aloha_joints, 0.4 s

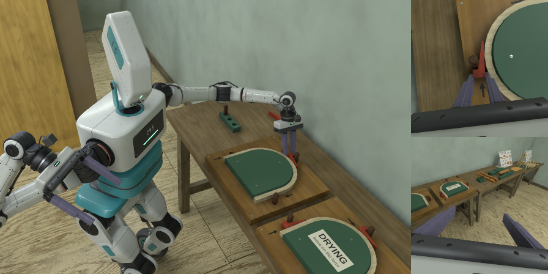R joints 113 125 -36 135 -54 89 22, 240 -386 404, 86 11 -50, 8 -99 -8, 128. L joints 68 53 -54 57 -98 84 -42, 598 452 56, 24 -22 -94, -65 -76 1, 30. Torso joints 303. Base. Camera 744 -890 1157, -31 72 -62, 91 41 3
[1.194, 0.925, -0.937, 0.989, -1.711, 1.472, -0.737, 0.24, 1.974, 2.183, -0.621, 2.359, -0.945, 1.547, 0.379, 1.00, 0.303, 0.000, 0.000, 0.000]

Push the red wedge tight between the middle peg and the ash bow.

[1.117, 1.029, -0.900, 1.105, -1.651, 1.413, -0.725, 0.09, 1.976, 2.184, -0.614, 2.359, -0.940, 1.550, 0.381, 1.00, 0.303, 0.001, 0.000, -0.003]
